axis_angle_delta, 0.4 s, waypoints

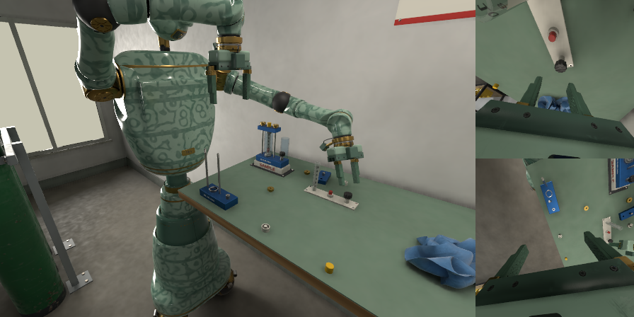R 412 15 383, 0 0 -100, 0 100 0, 110. L 661 331 95, 41 -21 -89, 43 90 -1, 49. Base. Camera 925 -401 467, -70 60 -39, 65 76 -1

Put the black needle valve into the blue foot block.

right position: 0.0 0.0 0.0
left position: 0.0 0.0 -2.2; rotation: 0.21 -0.10 0.97 0.1; gripper: 4.8
